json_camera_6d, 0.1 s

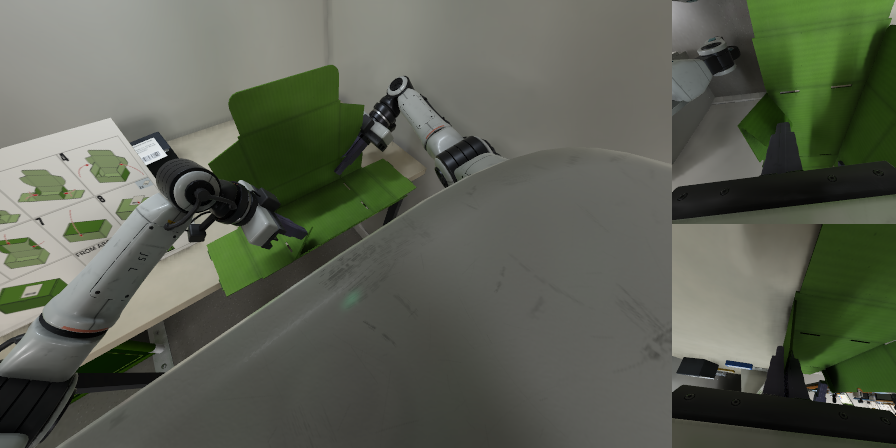R 6 -164 666, -65 71 28, 56 69 -46, 2. L -84 20 524, 44 28 85, -56 -66 51, 0. Base. Head -37 57. Camera 1313, 0 -55 -84
{"right": {"position": [0.006, -0.164, 0.666], "rotation": [0.518, 0.138, 0.844, 0.557, 0.695, -0.455], "gripper": 0.002}, "left": {"position": [-0.084, 0.020, 0.524], "rotation": [-0.702, 0.700, 0.135, -0.557, -0.657, 0.508], "gripper": 0.000}, "base": [0.000, 0.000, 0.000], "head": [-0.639, 0.992]}

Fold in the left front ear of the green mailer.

{"right": {"position": [0.006, -0.162, 0.671], "rotation": [0.528, 0.136, 0.839, 0.551, 0.697, -0.460], "gripper": 0.001}, "left": {"position": [-0.126, 0.028, 0.514], "rotation": [-0.687, 0.691, 0.225, -0.549, -0.697, 0.462], "gripper": 0.000}, "base": [0.000, 0.000, 0.000], "head": [-0.639, 0.992]}
